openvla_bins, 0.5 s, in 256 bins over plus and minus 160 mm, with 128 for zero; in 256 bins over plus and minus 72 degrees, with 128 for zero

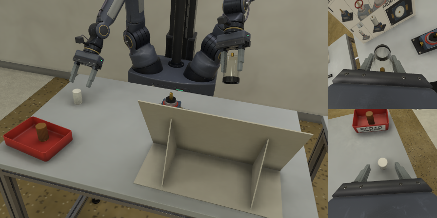R -335 -109 1184, -32 94 -10, -91 -27 32, 72. L 236 -142 1026, -6 100 -7, -72 0 70, 53. Base. Camera 668, 5 -83 -56

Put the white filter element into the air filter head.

123 143 128 128 128 128 168 128 128 128 128 128 128 100 128 128 128
